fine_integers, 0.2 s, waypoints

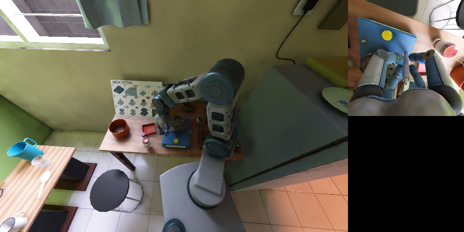R 409 128 125, 0 0 -100, 67 74 0, 26, tips 0 -23 158, 23 0 157, 0 22 157, -23 0 158. Base. Head -11 52. Camera 14 149 773, 60 -12 -79, -19 -98 0
40863,12850,12455,-11322,-29281,-43,2644,0,-2296,15753,2260,0,15706,0,2248,15744,-2259,0,15756,0,0,0,-1924,9125

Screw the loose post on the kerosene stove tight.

40866,12869,12474,-3902,-31144,-33,2661,0,-2244,15762,2297,0,15720,0,2216,15702,-2298,0,15771,1,0,2,-1898,9117
